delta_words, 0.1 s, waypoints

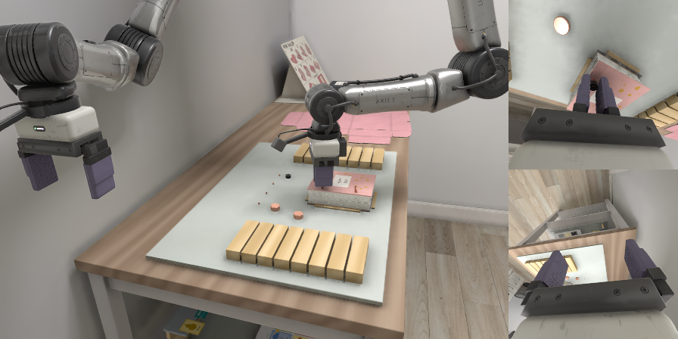R -269 219 492, 0 100 0, -94 0 34, 94. L 134 378 794, 0 100 0, 3 0 100, 13. Base. Camera 1224, -2 40 92, 100 6 0

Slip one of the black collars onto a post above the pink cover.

L down 3 tipaway 0 close 13 B501500500
